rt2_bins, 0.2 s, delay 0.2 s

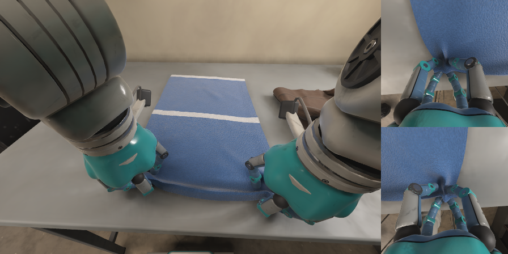R 246 -127 815, 13 -2 -99, -79 -61 -9, 24, tips 0 -25 123, 15 0 125, 0 13 124, -11 0 124. L 279 84 814, 12 -2 -99, 59 -80 9, 20, tips 0 20 123, 14 0 124, 0 -13 124, -11 0 124. Base. Head 0 43. Camera 158 0 1047, 73 0 -68, 0 -100 0

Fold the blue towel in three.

0 128 128 128 128 128 128 255 128 142 120 109 128 113 128 110 112 146 128 112 128 128 128 128 128 128 255 128 114 120 111 128 112 128 147 113 147 128 112 128 128 128 128 128
